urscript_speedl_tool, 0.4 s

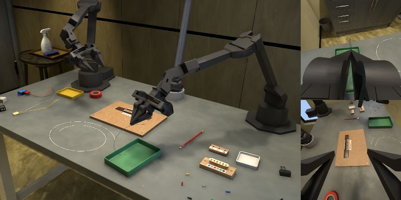R -221 400 1200, 69 63 -36, -52 8 -85, 66. L -44 467 843, -58 63 -52, -65 4 76, 0. Camera 607, 1 41 91, 100 -3 0

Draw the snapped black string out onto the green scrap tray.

speedl(in_tool([0.000, 0.000, 0.000, 0.00, 0.00, 0.00]), a=5) # right
rq_move(0) # right
speedl(in_tool([0.000, 0.000, 0.000, 0.00, 0.00, 0.00]), a=5) # left
rq_move(255) # left
